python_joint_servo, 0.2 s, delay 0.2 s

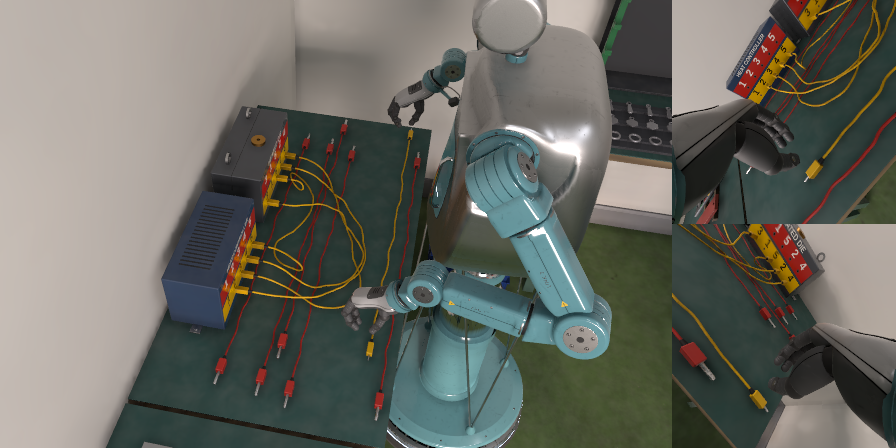R joints -49 34 27 125 44 -42 -15, 242 -424 854, 3 -12 -99, 98 20 0, 19, tips 15 30 124, 23 64 125, 6 64 125. L joints -43 19 3 139 7 -52 2, 242 275 853, 6 12 -99, -98 20 -4, 19, tips 15 -30 124, 24 -64 125, 6 -64 125. Torso joints 385. Base. Camera 181 1093 2048, 11 -67 -73, -98 -19 3
right.servo_j([-0.852, 0.587, 0.476, 2.178, 0.774, -0.740, -0.254])
right.gripper.move(0.019)
right.move_thumb(0.015, 0.030, 0.124)
right.move_index(0.023, 0.064, 0.125)
right.move_middle(0.006, 0.064, 0.125)
left.servo_j([-0.748, 0.339, 0.050, 2.421, 0.123, -0.902, 0.030])
left.gripper.move(0.019)
left.move_thumb(0.015, -0.030, 0.124)
left.move_index(0.024, -0.064, 0.125)
left.move_middle(0.006, -0.064, 0.125)
torso.move(0.385)
base.move(0.000, 0.000, 0.000)

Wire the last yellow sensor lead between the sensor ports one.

right.servo_j([-0.821, 0.431, 0.490, 2.156, 0.622, -0.759, -0.158])
right.move_middle(0.007, 0.064, 0.125)
left.servo_j([-0.768, 0.208, 0.022, 2.394, -0.064, -0.922, 0.167])
left.move_thumb(0.015, -0.029, 0.124)
left.move_index(0.024, -0.065, 0.125)
